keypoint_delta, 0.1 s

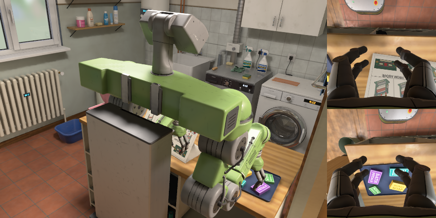R 407 781 915, 0 100 0, -78 0 63, 66, tips 18 -41 147, 18 41 147, -18 41 147, -18 -41 147. L 96 779 1165, 0 100 0, -78 0 63, 65, tips 18 41 147, 18 -41 147, -18 -40 146, -18 41 147. Base. Camera 1739, 2 43 90, 100 -4 0

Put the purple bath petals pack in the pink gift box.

R499500500504499496497499502t500500500i500500500m500500500r500500500 L499500500497499502504499496t500499500m500500500r500500500 B501478500
